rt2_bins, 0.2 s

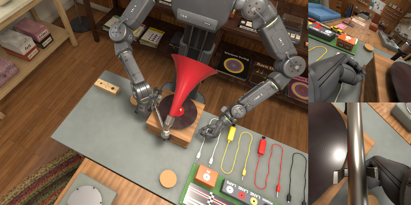R 478 -64 66, -57 6 -82, 82 3 -57, 10, tips 13 26 104, 19 51 105, 5 45 105, -9 36 47, -18 35 43. L 476 229 81, 23 -84 -50, -88 -39 25, 0, tips 13 -35 104, 20 -41 105, 5 -41 104, -8 -35 51, -18 -34 46. Base. Camera 938 162 989, -48 -21 -85, -44 90 3

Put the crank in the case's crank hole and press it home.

0 128 128 127 128 128 128 255 128 128 128 128 128 128 128 128 128 128 128 128 128 128 128 128 128 128 128 128 128 255 128 128 128 128 128 128 128 128 128 128 128 128 128 128 128 128 128 128
